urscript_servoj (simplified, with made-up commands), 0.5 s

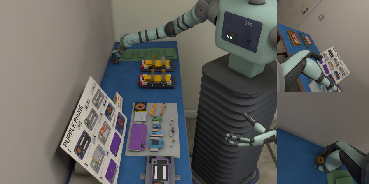R joints 1 52 15 56 41 -58 59, 307 -749 848, 0 0 -100, 37 -93 0, 19, tips 13 23 104, 20 55 105, 6 54 105. L joints 9 89 -38 112 30 30 131, 419 290 1108, 17 -98 5, -94 -15 29, 81, tips 13 10 103, 18 -89 104, 3 -89 105. Torso joints 357. Base. Camera 984 622 1688, -42 -69 -59, -83 55 -5
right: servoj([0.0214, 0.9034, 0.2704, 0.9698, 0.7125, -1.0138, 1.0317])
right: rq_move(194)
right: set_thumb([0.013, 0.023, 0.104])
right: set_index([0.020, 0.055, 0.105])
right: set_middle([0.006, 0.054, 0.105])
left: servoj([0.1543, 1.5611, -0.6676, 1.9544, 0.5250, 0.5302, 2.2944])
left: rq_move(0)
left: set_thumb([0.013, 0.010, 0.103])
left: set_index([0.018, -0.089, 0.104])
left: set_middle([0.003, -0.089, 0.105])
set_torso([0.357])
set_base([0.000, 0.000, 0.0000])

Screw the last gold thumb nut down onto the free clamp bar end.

right: servoj([-0.3770, 0.8446, 0.4577, 1.5652, 0.7808, -1.3563, 1.3803])
right: rq_move(241)
right: set_thumb([0.014, 0.032, 0.101])
right: set_index([0.019, 0.049, 0.103])
right: set_middle([0.005, 0.050, 0.103])
left: servoj([0.1551, 1.5614, -0.6678, 1.9541, 0.5248, 0.5300, 2.2953])
set_base([0.000, 0.000, -0.0002])
